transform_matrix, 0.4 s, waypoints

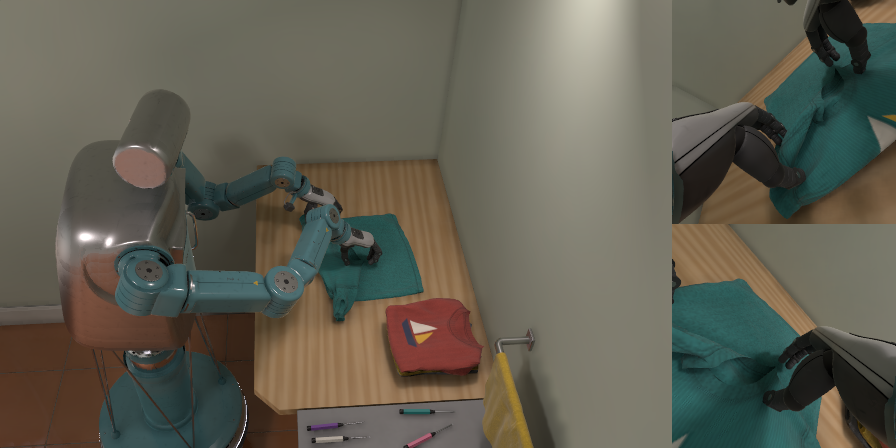R 595 75 804, 0 0 -100, 100 8 0, 49, tips 15 15 124, 21 79 125, 4 79 125. L 512 232 810, 0 0 -100, -100 -8 0, 53, tips 15 -13 124, 21 -81 125, 4 -81 125. Base. Camera 335 -1179 2220, 11 70 -71, 99 -14 2
right matrix: -0.081 0.997 0.000 0.595 0.997 0.081 0.003 0.075 0.003 0.001 -1.000 0.804; gripper: 0.049; thumb: 0.015 0.015 0.124; index: 0.021 0.079 0.125; middle: 0.004 0.079 0.125
left matrix: 0.083 -0.997 0.000 0.512 -0.997 -0.083 0.001 0.232 -0.001 0.000 -1.000 0.810; gripper: 0.053; thumb: 0.015 -0.013 0.124; index: 0.021 -0.081 0.125; middle: 0.004 -0.081 0.125
base: 0.000 0.000 0.000

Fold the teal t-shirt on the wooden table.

right matrix: -0.051 0.999 0.000 0.594 0.999 0.051 0.002 0.071 0.002 0.000 -1.000 0.791
left matrix: 0.083 -0.997 0.001 0.512 -0.997 -0.083 0.001 0.233 -0.001 -0.001 -1.000 0.807; index: 0.021 -0.080 0.125; middle: 0.004 -0.080 0.125
